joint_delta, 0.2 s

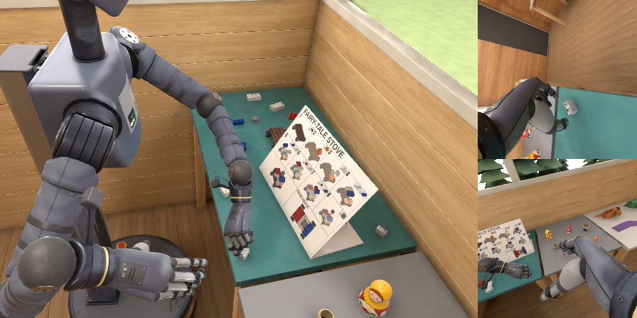R joints -29 38 88 129 -78 98 -142, 259 -442 1142, 30 64 -71, 90 -43 0, 96, tips 15 -12 123, 21 106 124, 4 106 125, -13 107 122, -28 104 102. L joints 53 2 -85 79 69 -42 -65, 432 -213 826, 41 -28 -87, 56 83 0, 30, tips 15 -16 124, 15 -78 126, 7 -44 74, -10 -40 66, -21 -39 59. Torso joints 731. Base. Camera 324 -821 1723, 9 74 -67, 100 -7 5

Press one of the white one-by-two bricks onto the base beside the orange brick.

Rt500500500 L485496494479504517475494t501494499i501506499m500500500r500500499l500500499 B500500500
